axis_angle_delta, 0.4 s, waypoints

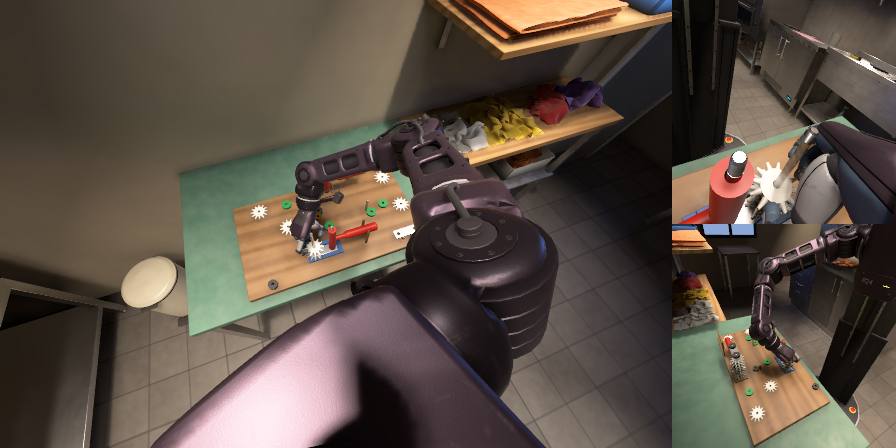R 350 -168 84, -31 -8 -95, -25 97 0, 33, tips 13 8 91, 13 70 92, 5 37 62, -8 34 55, -18 33 50. Base. Head -39 62. Camera 101 -44 711, 37 -30 -88, -64 -77 0

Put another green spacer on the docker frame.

position: 1.0 -2.2 7.9; rotation: 0.21 -0.97 -0.10 8.3; gripper: 3.3; thumb: 0.0 0.0 0.0; index: 0.0 0.0 -0.1; middle: 0.0 0.0 0.0; ring: 0.0 -0.1 0.0; little: 0.0 0.0 0.0
base: 0.0 0.0 0.0
